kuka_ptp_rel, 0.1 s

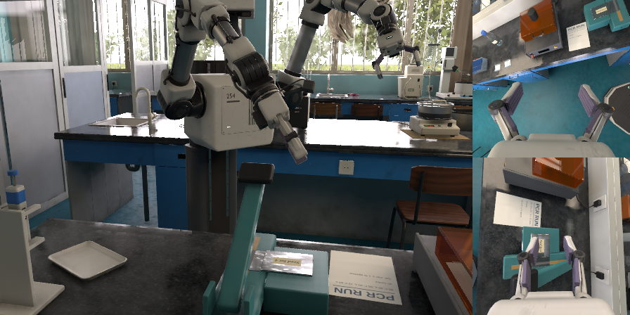R joints 143 7 89 24 -17 99, 728 -265 287, 62 14 -77, 67 -62 42, 45. L joints 170 10 102 25 -33 97, 597 232 450, 59 -34 -73, -76 -55 -36, 96. Torso joints 630. Camera 1352 -832 484, -81 53 -24, 55 84 0

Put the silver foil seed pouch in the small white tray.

R: PTP_REL {A1 -4.27, A2 -0.35, A3 -6.77, A4 -2.55, A5 -5.35, A6 3.42}
R: GRIP(79.5)
L: PTP_REL {A1 0.04, A2 0.06, A3 0.04, A4 -0.06, A5 0.02, A6 0.02}
